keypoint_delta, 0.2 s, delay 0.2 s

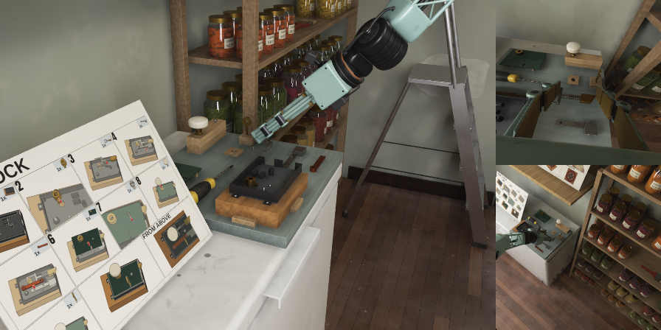R 55 452 1163, -68 67 30, 41 1 91, 95. Camera 559, 0 43 90, 100 0 0

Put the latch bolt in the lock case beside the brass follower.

R486472401505501510498500493
